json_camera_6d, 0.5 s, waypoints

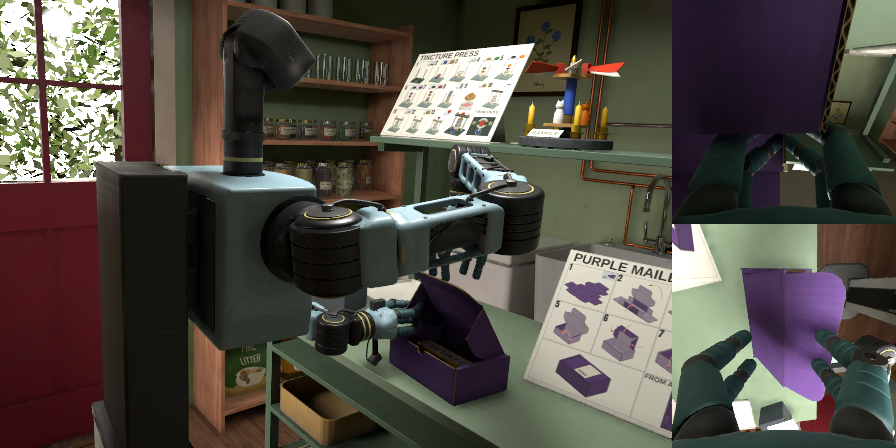R 240 96 1095, -9 98 16, -86 0 -52, 65, tips 18 -41 131, 19 40 131, -19 40 131, -19 -40 131. L 175 197 1196, 83 -9 55, -56 -15 82, 0, tips 19 6 131, 19 -7 130, -19 -7 131, -19 6 130. Base. Camera 518, 4 -98 -18
{"right": {"position": [0.240, 0.096, 1.095], "rotation": [0.508, 0.182, -0.842, -0.857, 0.004, -0.516], "gripper": 0.065, "thumb": [0.018, -0.041, 0.131], "index": [0.019, 0.040, 0.131], "middle": [-0.019, 0.040, 0.131], "ring": [-0.019, -0.040, 0.131]}, "left": {"position": [0.175, 0.197, 1.196], "rotation": [-0.009, 0.985, 0.170, -0.559, -0.145, 0.816], "gripper": 0.000, "thumb": [0.019, 0.006, 0.131], "index": [0.019, -0.007, 0.130], "middle": [-0.019, -0.007, 0.131], "ring": [-0.019, 0.006, 0.130]}, "base": [0.000, 0.000, 0.000]}

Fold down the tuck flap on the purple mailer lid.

{"right": {"position": [0.232, 0.151, 1.103], "rotation": [0.509, 0.181, -0.842, -0.842, -0.100, -0.530], "gripper": 0.067, "thumb": [0.018, -0.042, 0.131], "index": [0.019, 0.042, 0.131], "middle": [-0.019, 0.041, 0.130], "ring": [-0.019, -0.041, 0.131]}, "left": {"position": [0.175, 0.196, 1.196], "rotation": [-0.008, 0.986, 0.167, -0.560, -0.143, 0.816], "gripper": 0.000, "thumb": [0.019, -0.011, 0.121], "index": [0.019, 0.020, 0.112], "middle": [-0.019, 0.018, 0.115], "ring": [-0.019, -0.018, 0.115]}, "base": [0.000, 0.000, 0.000]}
